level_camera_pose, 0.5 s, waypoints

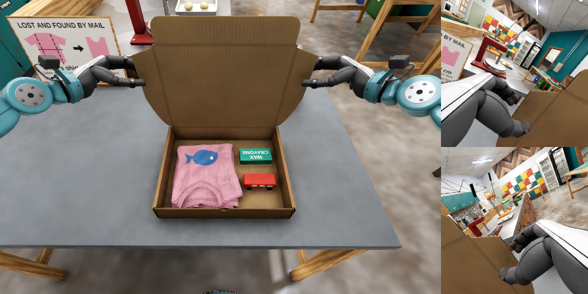R 213 313 468, -93 31 19, 20 0 98, 44, tips 15 17 124, 21 76 126, 4 76 125. L -199 311 468, 93 31 20, 21 0 -98, 45, tips 15 -17 125, 21 -77 126, 4 -77 125. Base. Head 0 52. Camera 559, 0 79 62, 100 0 0
R553578367407531519520500598044t500500500i500500500m500500500 L450578367593531520521500402045t500500500i500500500m500500500 B500500500 E500500

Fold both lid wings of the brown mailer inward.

R552578367407531519520500598044i500500499m500499499 L451578367593531520521500402045
